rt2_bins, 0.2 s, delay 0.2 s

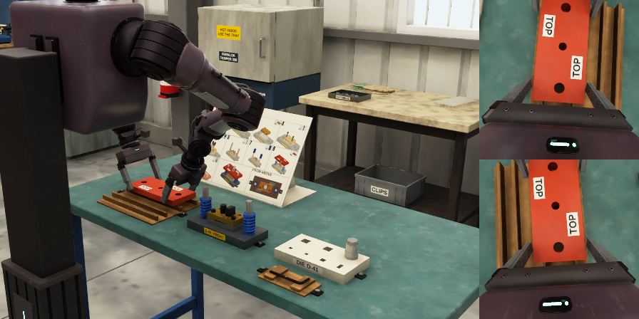R 454 132 42, 1 47 -88, 100 -2 0, 110. L 457 296 42, -1 -47 -88, -100 2 0, 110. Base. Camera -762 -1142 724, 73 61 -31, 64 -76 0

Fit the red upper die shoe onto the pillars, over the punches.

0 128 128 127 128 128 128 0 128 128 127 128 128 128 0 128 128 128
